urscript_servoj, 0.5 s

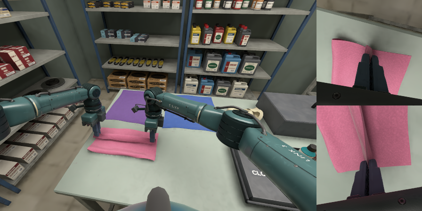R joints 69 -1 -81 50 -99 91 -31, 489 26 36, -26 4 -97, 95 -14 -26, 3. L joints 79 35 -98 61 93 -87 -73, 522 288 35, -25 6 -97, 95 -15 -26, 3. Torso joints 428. Base. Head 0 40. Camera 115 0 546, 77 0 -64, 0 -100 0
servoj([1.2119, -0.0245, -1.4185, 0.8727, -1.7194, 1.5939, -0.5399]) # right
rq_move(249) # right
servoj([1.3705, 0.6025, -1.7189, 1.0595, 1.6174, -1.5154, -1.2703]) # left
rq_move(249) # left
set_torso([0.428])
set_base([0.000, 0.000, 0.0000])
set_head([0.0003, 0.6969])

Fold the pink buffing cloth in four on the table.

servoj([1.2097, -0.0343, -1.4221, 0.8505, -1.7226, 1.5888, -0.5507]) # right
rq_move(248) # right
servoj([1.3657, 0.5882, -1.7175, 1.0329, 1.6170, -1.5179, -1.2819]) # left
rq_move(248) # left
set_head([0.0003, 0.6982])
